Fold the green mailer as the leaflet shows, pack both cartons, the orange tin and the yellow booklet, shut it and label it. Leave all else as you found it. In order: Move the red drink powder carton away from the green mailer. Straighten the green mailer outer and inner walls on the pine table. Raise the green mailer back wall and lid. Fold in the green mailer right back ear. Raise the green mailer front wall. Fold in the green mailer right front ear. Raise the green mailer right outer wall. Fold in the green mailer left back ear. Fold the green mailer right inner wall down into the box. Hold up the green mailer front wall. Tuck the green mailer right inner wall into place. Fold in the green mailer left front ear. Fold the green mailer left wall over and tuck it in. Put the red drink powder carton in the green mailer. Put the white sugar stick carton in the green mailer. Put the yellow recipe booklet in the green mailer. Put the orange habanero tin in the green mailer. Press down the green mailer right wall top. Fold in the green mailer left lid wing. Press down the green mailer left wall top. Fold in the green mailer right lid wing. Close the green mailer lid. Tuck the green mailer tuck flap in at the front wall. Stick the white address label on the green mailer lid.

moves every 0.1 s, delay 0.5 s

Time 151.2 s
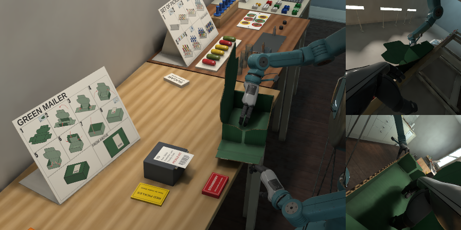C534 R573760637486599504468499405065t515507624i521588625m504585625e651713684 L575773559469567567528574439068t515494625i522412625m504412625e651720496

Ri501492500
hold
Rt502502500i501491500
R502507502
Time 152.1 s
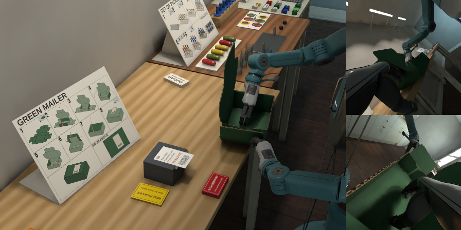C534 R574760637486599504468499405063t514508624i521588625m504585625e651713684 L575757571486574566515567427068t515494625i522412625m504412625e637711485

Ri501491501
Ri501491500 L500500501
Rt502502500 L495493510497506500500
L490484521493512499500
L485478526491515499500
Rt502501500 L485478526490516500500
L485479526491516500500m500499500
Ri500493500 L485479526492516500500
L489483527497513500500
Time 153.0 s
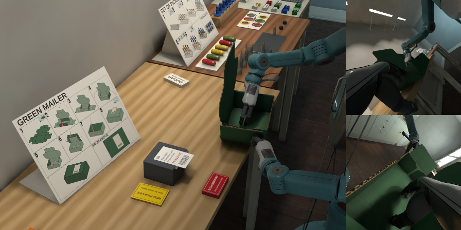C534 R574760637486599504468499405061t515509625i521585626m504585625e651713684 L575756572489575565513566426068t515494625i521412625m504411625e634711484

Ri500494500 L494488529503510499500
L499495531507507499500
Rt501501499 L500502531509505498500i499495500
Rt500501499i501501500 L501512528510504498500i499493500m499498500
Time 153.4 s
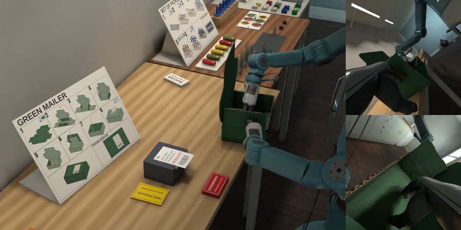C534 R573760637486599504468499405061t515509625i521584626m504585625e651713684 L570747583503583555495555417067t515494625i521412625m504412625e611705487

Ri501503500 L501521523510504498500i499493500
Rt499499500i501504500 L501518514507502498500i500497500
Ri501505500 L500509506i501501500
Ri501506501
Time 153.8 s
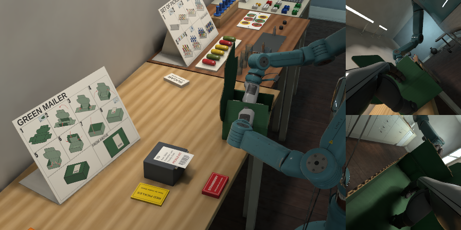C534 R574760637486599504468499405059t516508625i521579625m504585625e651713684 L567742594512583555482556419064t515494625i521417625m505413625e601709498

Rt498498501i501507501
Ri501508501 Lm500501501
Rt499499500i501509500 Li500502500
R502505502i501509500
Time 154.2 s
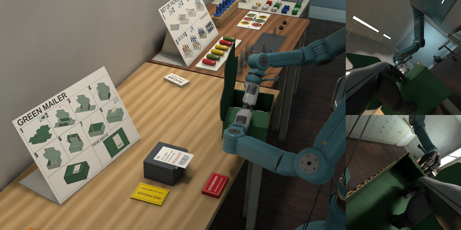C534 R574760638486599504468499405058t516510624i521579625m504585625e652713684 L568747604519574565480567429069t515494625i520410625m504411625e602717510

R503502504501498499500i501510500 Lm501502500
R503503506i502509500
R503506507i502506500
R502507506
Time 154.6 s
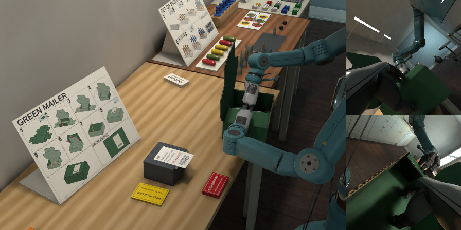C534 R574760638486599504468499405059t515508625i521581625m504585625e652713684 L568747604518574565480567429069t515494625i521411625m504411625e602717510

Rt501500500i501500501 Li499502500
Ri501498501 Lm500503500
Ri500496501
Rt501498500i500495500
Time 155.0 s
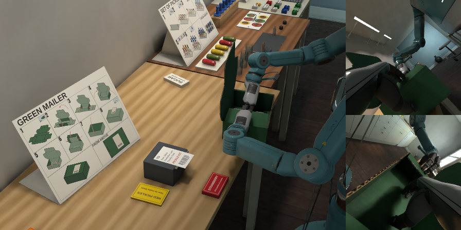C534 R575760639486599504470499405064t515508624i521589625m504585625e652713685 L568747604518574565480567429068t515494625i521411625m504411626e602717510

Ri500494500
Ri500493500 Lm500502499
Rt501498501i500492501 L500502504495500502500t500495500m500500499
Ri500491501 L500504509489499504500t500489500i501500500e489490496
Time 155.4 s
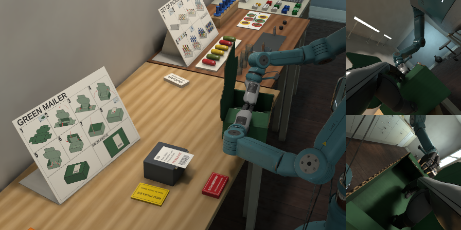C534 R575760640486599504470499405064t515510624i522592625m504585625e652713686 L568747604518574565480567429068t515494625i521412625m504411626e602717510

Ri500490501 L499505510485498506500t500489500
Ri500490500 L498507507484498507500t500490500m500500501
Ri500490500 L497506505484499507500t500497499i500506500m500503500
L496506504484499507500i499507500
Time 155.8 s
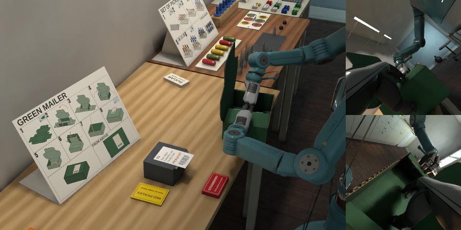C534 R575760640486599503470499405065t515509624i522591625m504585625e652713685 L568747604518574565480567429067t515494625i521412625m504412625e602717510

Rt502501500i500492500 L496507503484499507500t500499500i499509500m500505500
L495508503484499507500t500496500i499506500m500504500
Rt502502499 L495508502484499508500i500505500m500503500
L496508502484499508500t500496500i500505500m500503500
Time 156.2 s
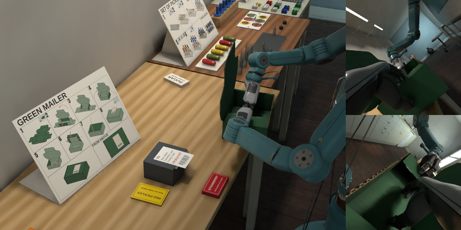C534 R575760640486599503470499405065t515506625i521588626m504585625e652713685 L567750606511586550477551417058t515484625i522412625m504411625e597712509

Rt502503500 Lt500497500i500505500m500503500
Ri500492499 L499502501496500501500t500497500i500505500m500503500
Rt501503500 L499501500499500500500t500496499i500505500m500503500
Ri501492500 Li500505500m500503500
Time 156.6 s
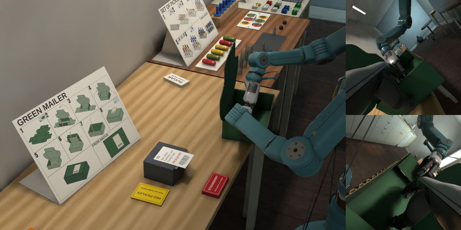C534 R575760640486599503470499405065t515506625i521586625m504585625e652713685 L566753607501596528474528408050t515482624i521418625m504416625e591708511

R499500500500500500500t501502500i501495500 Lt500497500i500505500m500503500
Lt500497500i499505500
Ri500497500 Lt500496500i499505500m500502500
Rt499499500i500501500 L500500500t500494499i499506499m500503500
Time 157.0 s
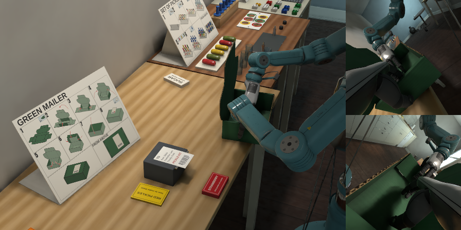C534 R575760640486599503470499405063t515507624i521585625m504585625e652713685 L565755607494599514473512404043t516478624i521421625m504420625e588706514

Ri500503501 Lt500492499i500507499m500504500
Ri500504501 Lt501491498i500508498
R500502501i500505501 L500501501498500501500t501490498m500503499
R501505501i500505500 L498503501493500504500t501488497i500507499m500503499
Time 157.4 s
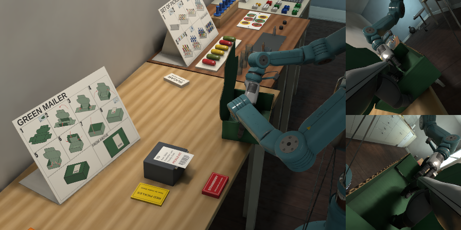C534 R575760640486599503470499405058t516509624i522579625m504585625e652713685 L565755607494599514473512404038t516476624i521423626m504423625e588706514

R502507502i500506500 L497505501489500506500t501488497i500507499m500503499
R501508502501500499500i500506500 L496504500492500505500t500488497i500507499m500503499
Ri500506500 L496503500497500503500t500488497i500506499m500503500
Ri500507500 L496502498502500500500t499488497i499506499m500503500
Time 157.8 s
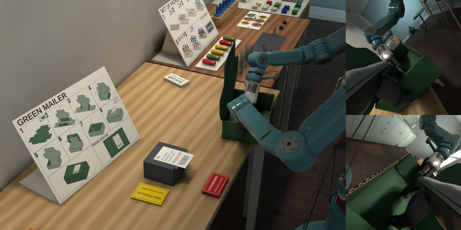C534 R575760640486599503470499405059t516508624i521580625m504585625e652713685 L564755607494599514473512404034t515475624i521427625m504426625e588706513

L497501497506500499500t499488497i499508499m500503500
Ri501507500 L497501496507500498500t499487496i499509498m500503499
Rt500498501i501507500 L496501496508500498500t499487496i500511497m500505499
L496501496508500498500t500486496i500513497m500506499
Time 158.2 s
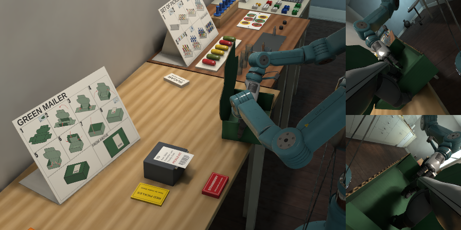C534 R575760641486599503470498405060t515509624i521582625m504585625e653713686 L564756606487599503473499404025t517470623i521432624m504429624e586705516

Rt500497501i501507500 L496500496507500498500i499514497m500507498
L497500497504500499500t500486495i499515496m500508497
Rt500497500 Lt500485495i499517495m500510497
Ri500502500 Li499518495
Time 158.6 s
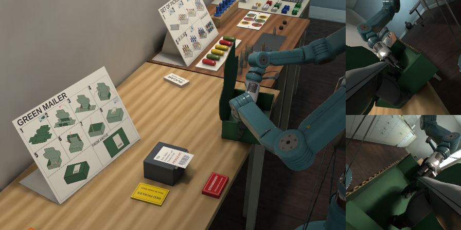C534 R575760641486599503470499405060t515509624i521583625m504585625e653713686 L563756605488599509473505404021t517467623i521431625m504430624e587705513

Rt500496500 Lt500484494m500510496
Ri500501500 Lt500483494i499518494
Lt500482493i500519494m501510496
Rt500496499i501500500 Lt501481492i500520493m501511496
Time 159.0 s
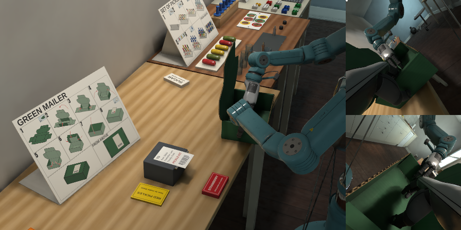C534 R575760641486599504470499405062t515509625i521588625m504585625e652713686 L563756605491598518473515405019t516464622i521431625m504430625e589706511

Rt500496499 Lt501480492
hold
Ri500499500
hold
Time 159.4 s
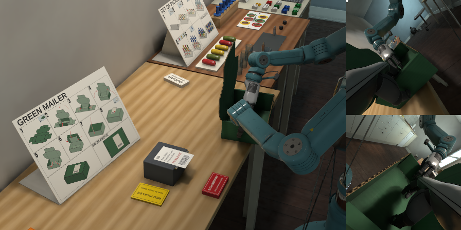C534 R575760641486599504470499405062t515509625i521588625m504585625e652713685 L563756605491598518473515405017t516464622i521432625m504432625e589706510

Lt500483493i499512496m500504499
Lt500489496i499507498m500503500
Rt500499501i501499501 L499499500499500500500t500498500i500501500m500501500
L498500500497501501500t500501500i500499500m500499500
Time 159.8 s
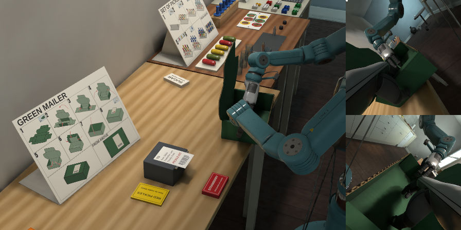C534 R575760640486599503470499405064t515507624i521587625m504585625e652713685 L562756604491598518473515405005t516459621i522441623m505438622e589706510

Rt500500501 L498500500496501501500t500501499i500499499m500498499
L498501499496501501500t500502499i500499499m500498499
L498501499496501501500t500503500i500498500m500498500
Ri501498500 L498501499496501501500t500504500i500497500m500496500
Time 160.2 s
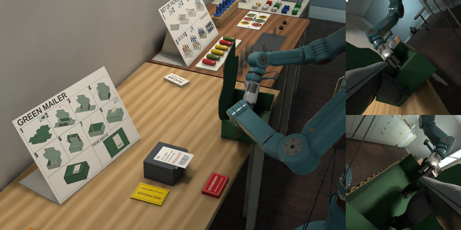C534 R575760640486599503470499405064t515506624i521586625m504585625e652713685 L562756604491598518473515405005t516459622i522440624m505439623e589706510

hold
Rt501500500
Lm500501500
Rt500501499 Lm500503500
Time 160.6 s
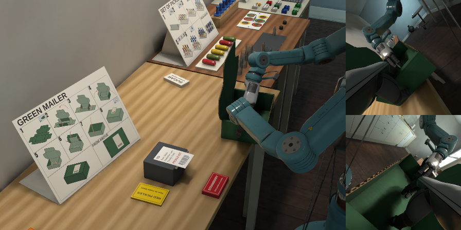C534 R575760640486599503470499405064t515507625i521586626m504585625e652713685 L562756604490599514472510405009t516461621i522437623m505436623e588705511

L500501500501500500500t499504503i499494502m499499503
Ri501497500 L500501501502500499500i499495502m499497503
Rt500502500 L500500502504500499500t499502502m500496501
L500500503505500499500t500498501i500499500
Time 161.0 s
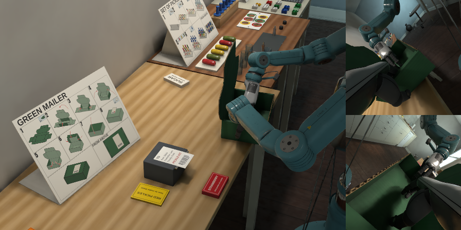C534 R574760640486599503470499405064t515507625i521586626m504585625e652713685 L561756603489599510471507405017t516465621i522434624m505432623e587705512

Ri500497500 L500500502505500498500t500496500
Rt501503500 L500500502504500498500t500496500m500499500
Ri500496500 L500500502504500499500t500496500
L500499502505500499500t500499499i500502499
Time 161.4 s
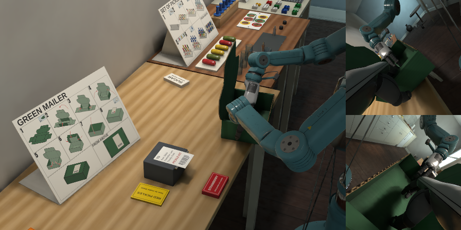C534 R574760640486599503470498405064t515507624i521586625m504585625e652713685 L562756603489599512471508405022t515468624i521430625m504432625e588705512

Rt501504500 L500499501504500499500t501491497i500508499m500503500
Rt501504501 Lt502481492i500513497m500507498
Ri501495501 Lt503473488i499517495m500509497
Rt501505501
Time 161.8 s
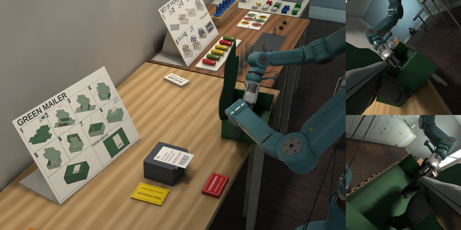C534 R575760640486599503470499405064t515507624i521587625m504585625e652713685 L562756605491598518471515405021t515465624i521429625m504430625e589706511

Lt503478490i499511497m500505499
Li500511496
Rt501504500i500499500 Lt503478490i500512496m500504499
Lt503477489i500513495m500505498
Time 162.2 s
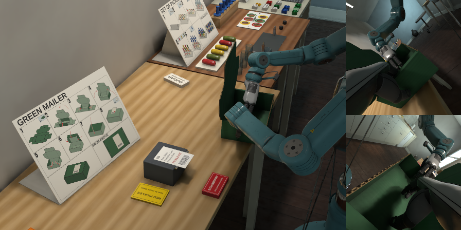C534 R575760640486599503470499405064t515506624i521586625m504585625e652713685 L562756605492597523471520406013t515462623i521436624m504432624e590707510

Ri501500500
Ri501500500 L500499502499500500500t503480491i500511496m500504499
L501499503496500501500t502482493i500509497m500503500
L501499503493500502500t502484494m500502500
Rt501503500i500501500 L501500503491500502500t502485494i499507498
L501501503491500502500
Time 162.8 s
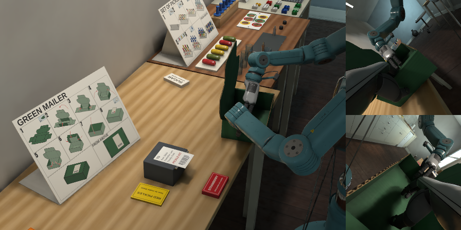C534 R575760641486599503470499405061t515508625i521584626m504585625e652713686 L562756605492597523471520406005t515458622i521439623m504438623e590707510

L501501503491501503500t502486494
L501502503490501503500i500506498m500501499
Rt502502500 L500502502490500503500t501487495
L500502502492500502500m500501500
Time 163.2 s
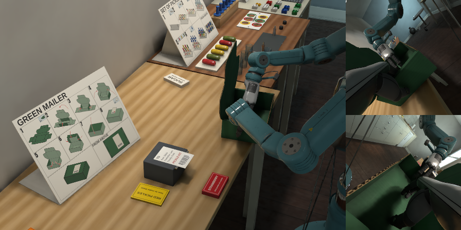C534 R575760641486599503470499405061t515509625i521584625m504585625e652713686 L562756605490598516471513405005t515458623i521439624m504438624e589706511

Ri500501500
L500502501498500500500i500505499
Rt502501500
Ri500502501
